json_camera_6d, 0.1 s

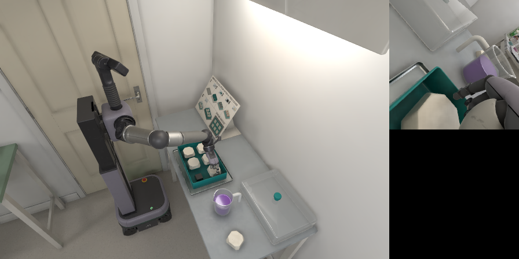R 114 218 1271, 4 73 69, 34 64 -69, 48, tips 12 -2 104, 12 80 106, 6 37 53, -8 36 47. Base. Camera 1099, -3 -73 -68
{"arm": {"position": [0.114, 0.218, 1.271], "rotation": [0.939, -0.260, 0.226, 0.342, 0.636, -0.692], "gripper": 0.048, "thumb": [0.012, -0.002, 0.104], "index": [0.012, 0.080, 0.106], "middle": [0.006, 0.037, 0.053], "ring": [-0.008, 0.036, 0.047]}, "base": [0.000, 0.000, 0.000]}

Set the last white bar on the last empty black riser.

{"arm": {"position": [0.113, 0.178, 1.234], "rotation": [0.939, -0.260, 0.226, 0.343, 0.636, -0.691], "gripper": 0.049, "thumb": [0.012, -0.002, 0.104], "index": [0.012, 0.081, 0.106], "middle": [0.006, 0.036, 0.058], "ring": [-0.008, 0.035, 0.051]}, "base": [0.000, 0.000, 0.000]}
